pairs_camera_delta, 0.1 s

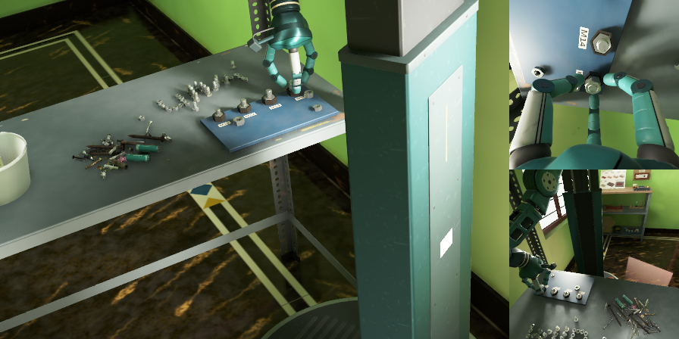R 84 -189 1818, 12 83 54, -13 -53 84, 35, tips 0 -26 152, 22 13 153, -22 13 152. Base. Camera 1566, -12 -84 -54

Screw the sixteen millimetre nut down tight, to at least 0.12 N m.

position x=+0 y=+1 z=-1 rotation rx=-3.9 ry=-24.1 rz=-15.7 grip=-1 thumb thumb_x=+0 thumb_y=+0 thumb_z=+0 index index_x=+0 index_y=+0 index_z=+0 middle middle_x=+0 middle_y=+0 middle_z=+0 | base forward=+0 left=+0 turn_left=+0.0
